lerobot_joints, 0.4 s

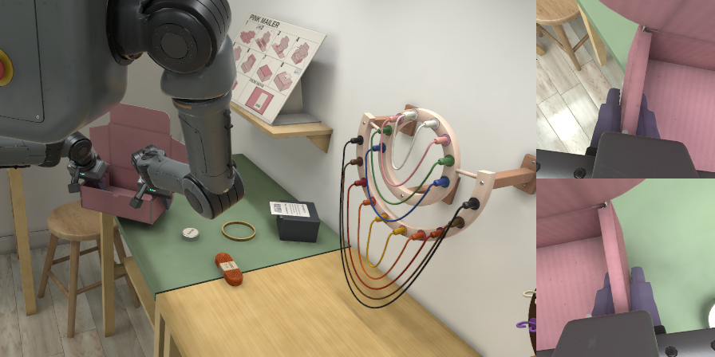R joints 21 9 -52 71 10 -59 49, 556 -56 57, 53 -5 -85, -9 -100 0, 14. L joints 12 10 -25 76 -3 -52 25, 577 154 57, 53 -5 -85, -9 -100 0, 14. Torso joints 553. Base. Camera -587 -429 722, 91 6 -42, 13 -98 13
{"right_j1.pos": 21.3, "right_j2.pos": 8.8, "right_j3.pos": -52.2, "right_j4.pos": 71.2, "right_j5.pos": 9.6, "right_j6.pos": -59.5, "right_j7.pos": 49.1, "right_grip.pos": 15, "left_j1.pos": 11.6, "left_j2.pos": 9.6, "left_j3.pos": -24.8, "left_j4.pos": 75.6, "left_j5.pos": -3.4, "left_j6.pos": -51.8, "left_j7.pos": 24.8, "left_grip.pos": 15, "t1.pos": 552.6, "forward.pos": 0.0, "left.pos": 0.0, "turn_left.pos": 0.0}

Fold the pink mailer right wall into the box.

{"right_j1.pos": 21.8, "right_j2.pos": 10.4, "right_j3.pos": -44.9, "right_j4.pos": 67.6, "right_j5.pos": 0.3, "right_j6.pos": -53.3, "right_j7.pos": 46.4, "right_grip.pos": 13, "left_j1.pos": 15.6, "left_j2.pos": 5.5, "left_j3.pos": -30.6, "left_j4.pos": 68.8, "left_j5.pos": 5.6, "left_j6.pos": -51.6, "left_j7.pos": 25.9, "left_grip.pos": 12, "t1.pos": 552.6, "forward.pos": -0.1, "left.pos": 0.1, "turn_left.pos": 0.0}
